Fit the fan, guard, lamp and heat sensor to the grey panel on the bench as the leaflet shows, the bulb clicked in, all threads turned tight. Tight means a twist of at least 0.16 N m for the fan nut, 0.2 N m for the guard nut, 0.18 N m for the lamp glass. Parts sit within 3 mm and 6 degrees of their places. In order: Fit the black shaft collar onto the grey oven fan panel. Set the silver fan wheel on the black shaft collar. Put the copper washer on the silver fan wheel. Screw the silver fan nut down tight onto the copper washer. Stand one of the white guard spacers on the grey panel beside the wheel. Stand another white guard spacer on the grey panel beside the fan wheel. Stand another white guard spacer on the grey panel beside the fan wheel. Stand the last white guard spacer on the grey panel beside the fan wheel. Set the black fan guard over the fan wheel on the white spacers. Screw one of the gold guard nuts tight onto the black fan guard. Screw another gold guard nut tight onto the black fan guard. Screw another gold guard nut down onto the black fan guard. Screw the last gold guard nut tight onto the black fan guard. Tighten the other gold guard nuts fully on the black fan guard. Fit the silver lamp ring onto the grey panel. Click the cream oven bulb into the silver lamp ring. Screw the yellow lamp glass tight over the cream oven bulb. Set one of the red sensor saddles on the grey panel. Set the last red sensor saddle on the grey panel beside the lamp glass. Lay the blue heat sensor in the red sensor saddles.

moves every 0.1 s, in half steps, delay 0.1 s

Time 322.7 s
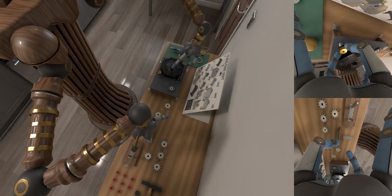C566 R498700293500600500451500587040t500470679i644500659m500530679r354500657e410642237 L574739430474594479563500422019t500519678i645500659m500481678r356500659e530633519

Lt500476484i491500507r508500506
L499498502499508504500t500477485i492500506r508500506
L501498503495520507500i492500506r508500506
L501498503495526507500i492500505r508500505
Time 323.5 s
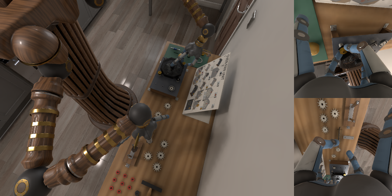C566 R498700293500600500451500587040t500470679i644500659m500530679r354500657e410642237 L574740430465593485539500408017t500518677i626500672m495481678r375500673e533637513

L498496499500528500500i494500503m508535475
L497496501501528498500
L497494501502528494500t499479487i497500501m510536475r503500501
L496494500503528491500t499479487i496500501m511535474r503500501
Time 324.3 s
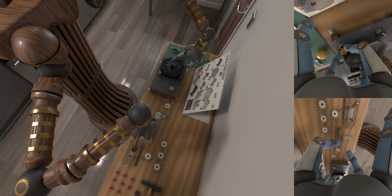C566 R498700292500600500451500587040t500470679i644500659m500530679r354500657e410642237 L574740429470596498506500400017t500517677i616500677m494481678r384500677e535634508

Lt498479487m514536473
Lt498481489m509535475
L498496506501496503500t499491495m504516491
L498496506500490506500t500501500m500499500
L498498506499486508500
L498498506499486508500t500501500m500498500
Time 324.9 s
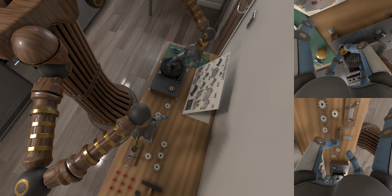C566 R498700292500600500451500587040t500470679i644500659m500530679r354500657e410642237 L575740429468595497510500401019t500518677i615500677m493480679r385500677e535635508

L497498503500490506500t500501499m500498499
Lt500502499m500497500
hold
hold
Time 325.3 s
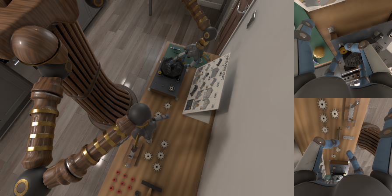C566 R498700293500600500451500587040t500470679i644500659m500530679r354500657e410642237 L574739429465593494517501402024t500521677i615500677m493477678r385500677e535636508

Li502500499m501499500r498500499
Lt500501501i515500492m503499500r484500491
Lt500502501i517500491m505499500r477500487
L499500504t500503501i521500487r477500485
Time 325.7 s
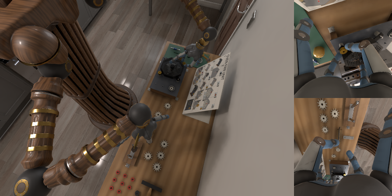C566 R498700293500600500451500587040t500470679i644500659m500530679r354500657e410642237 L574739429465593494517501402028t500523678i626500671m496476679r372500671e535636508

Lt500502501i518500488m503499500r484500489
Li513500490
Li508500494m501500500r492500493
Lm501500500r495500496
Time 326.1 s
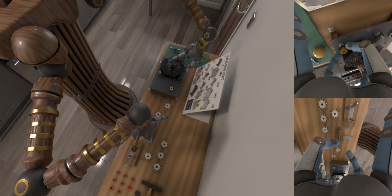C566 R498700292500600500451500587040t500470679i644500659m500530679r354500657e410642237 L574740430465593494517501402030t500525678i644500660m499475679r359500662e535636508

L499490504t500502500i504500496m501498500r495500496
L502468505i502500498
L510454519499502497500i502500498
L532460551501506492500i504500497
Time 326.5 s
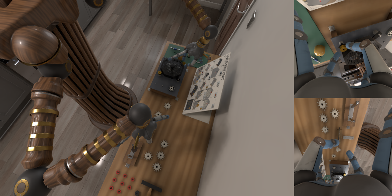C566 R498700292500600500451500587040t500470679i644500659m500530679r354500657e410642237 L576734431465594494517500401034t500527679i643500660m500473679r355500659e534633510

L554474578500510487500
L568488594501512485500i502500498r498500498
L570498599501512485500
L569500601501512485500
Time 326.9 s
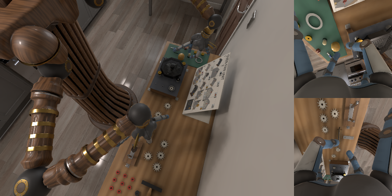C566 R498700293500600500451500587040t500470679i644500659m500530679r354500657e410642237 L590731450474597497509500400034t500527679i646500657m500473679r356500659e531630516

L569504596501512485500
L563518588501512485500r497500497
L551536575501512485500
L531550548500510487500
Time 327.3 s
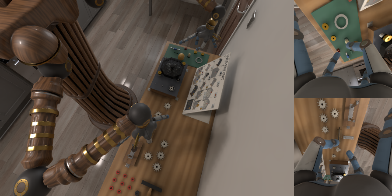C566 R498700293500600500451500587040t500470679i644500659m500530679r354500657e410642237 L604735469484599499499499400034t500527679i646500657m500473679r356500660e529633521

L514554525500506489500
L504544508
L499526502501502496500
L498514499
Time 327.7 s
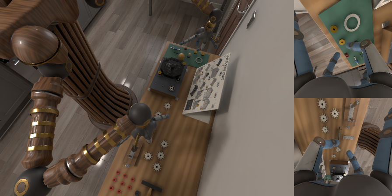C566 R498700293500600500451500587040t500470679i644500659m500530679r354500657e410642237 L606745472488599500496499400034t500527679i646500657m500473679r356500660e529638521

hold
hold
hold
L496516500
L496534499
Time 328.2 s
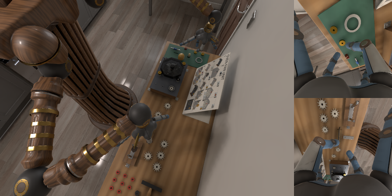C566 R498700293500600500451500587040t500470679i644500659m500530679r354500657e410642237 L606746472489599500496500400034t500527679i646500657m500473679r356500660e529639521

L496544499
L498544499
L497538501
L497526501
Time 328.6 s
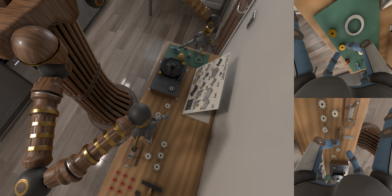C566 R498700293500600500451500587040t500470679i644500659m500530679r354500657e410642237 L606754472489599500496500400034t500527679i646500657m500473679r356500660e529644519

hold
L498500499
Lt500498500m500502500r498500498
Lt500496500m500505500
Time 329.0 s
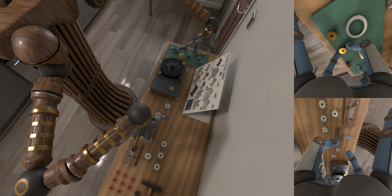C566 R498700293500600500451500587040t500470679i644500659m500530679r354500657e410642237 L606758472489599500496500400034t500527679i646500657m500473679r356500660e530646518

Lt500496500
Lt500496500m500505500r497500497
Lt500496500m500505500
Lt500496500m500505500
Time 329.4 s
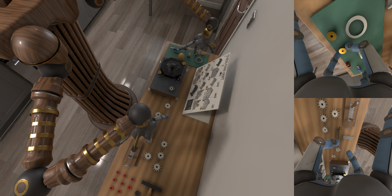C566 R498700293500600500451500587040t500470679i644500659m500530679r354500657e410642237 L606758472489599500496500400025t500522679i646500657m500478679r358500661e530646518

Lt500496500m500506500
Lt500499499i499500501m500504498r497500497
Lt500497498i494500505m500506496r500500499
Li493500506r503500502
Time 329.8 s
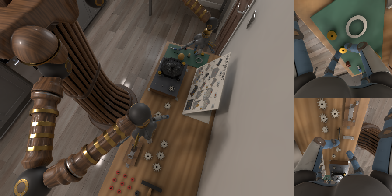C566 R498700293500600500451500587040t500470679i644500659m500530679r354500657e410642237 L606758472489599500496500400021t500521679i646500658m500480680r358500661e530646518

Lt500493498i492500506m500507497r503500503
Li492500506r502500501
Li492500506
L497494501t500495497i492500505r501500500
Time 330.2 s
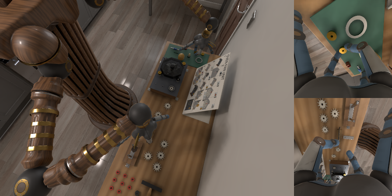C566 R498700293500600500451500587040t500470679i644500659m500530679r354500657e410642237 L606758472489599500496500400020t500519679i636500665m500480680r364500666e530646518

L497474501i493500505r506500504
L497448501i495500503m500509496r508500505
L496418499500504500500t500496498i496500502
L495396496499510502500
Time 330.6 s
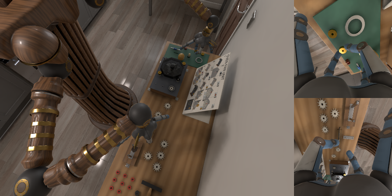C566 R498700293500600500451500587040t500470679i644500659m500530679r354500657e410642237 L606750472489599500495500400020t500519679i628500671m500480680r370500670e529639521

L489386485499518502500r502500501
L478390468499526502500
L465408444501528503500
L451430424501526503500
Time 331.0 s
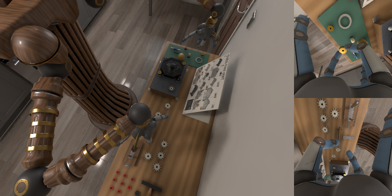C566 R498700293500600500451500587040t500470679i644500659m500530679r354500657e410642237 L603727467489599502480500402020t500520679i626500671m500480680r373500671e528625522

L442454408501526503500
L438472402501528503500
L437484400499528504500
L435486399499526504500
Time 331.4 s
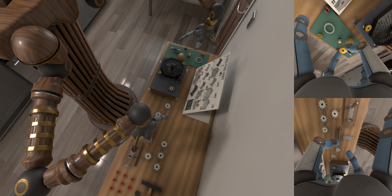C566 R498700293500600500451500587040t500470679i644500659m500530679r354500657e410642237 L592718449489599505463501407020t500520679i626500671m500480680r373500671e530620518

L435488399501526503500
L435488399501528503500
L437486400499528502500
L436488402499526502500
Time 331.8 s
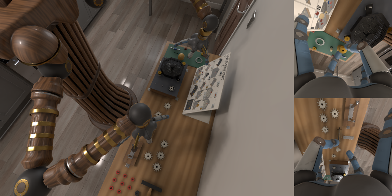C566 R498700293500600500451500587040t500470679i644500659m500530679r354500657e410642237 L579716427489599508444500417020t500520679i626500671m500480679r373500671e534617507

L436498402499526502500e524502426
L439510405499526502500e523510421
L448536421499526502500e520528429
L458562440499524502500e517542438
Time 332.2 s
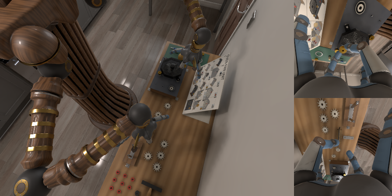C566 R498700292500600500451500587040t500470679i644500659m500530679r354500657e410641237 L566716405490599511429500430020t500520679i626500671m500480679r373500671e539617492

L475570465500520500500
L488560487500514500500
L494546500500508500500
L497528501
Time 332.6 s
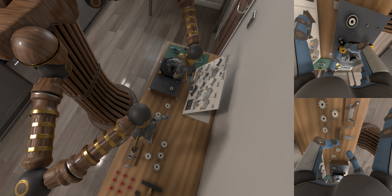C566 R498700292500600500451500587040t500470679i644500659m500530679r354500657e410642237 L560731396490599514418500442020t500520679i626500671m500480679r373500671e542626482

L499514502498500499500
hold
hold
L499498504
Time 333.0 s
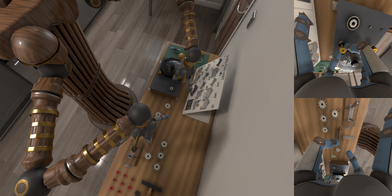C566 R498700292500600500451500587040t500470679i644500659m500530679r354500657e410642237 L560734395491599513418500443020t500520679i626500671m500480679r373500671e542628481

hold
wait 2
L499502504
L499508504
L499510504
